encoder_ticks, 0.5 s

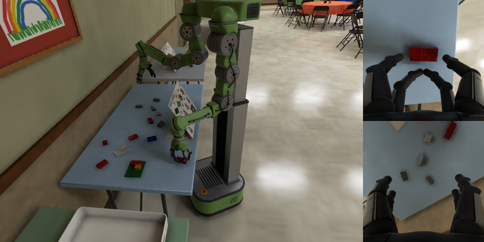R joints 46 -20 80 53 118 150 47, 360 -487 1043, 0 0 -100, 90 43 0, 126, tips 18 -74 147, 18 74 147, -18 74 147, -18 -74 147. L joints 11 -16 12 94 145 109 94, 361 251 798, 0 -1 -100, -77 64 -1, 79, tips 18 47 147, 18 -49 147, -18 -7 147, -18 7 147. Torso joints 831. Base. Camera 649 1161 1680, -27 -80 -54, -93 36 -6
2572,1822,2957,2656,3396,3752,2577,126,18,-74,147,18,74,147,-18,74,147,-18,-74,147,2176,1867,2189,3112,3701,3290,3118,79,18,47,147,18,-49,147,-18,-7,147,-18,7,147,831,0,0,2048

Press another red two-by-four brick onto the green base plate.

2573,1822,2957,2656,3396,3753,2577,126,18,-74,147,18,74,147,-18,74,147,-18,-74,147,2176,1877,2171,3090,3721,3248,3138,61,18,37,147,18,-39,147,-18,-4,146,-18,5,147,831,0,0,2048
